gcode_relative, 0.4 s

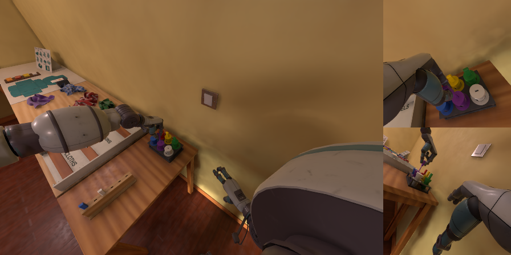R 279 -308 73, 57 -10 -82, 80 -14 58, 119, tips 21 -14 152, 30 130 154, 6 130 154. L 680 -142 173, 0 -2 -100, -49 87 -2, 0, tips 21 -44 153, 24 -71 155, 9 -56 78. Camera 134 -42 742, 61 -37 -70, -52 -85 0

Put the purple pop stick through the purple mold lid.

T2 G91 G1 X-0.2 Y-0.3 Z-8.9
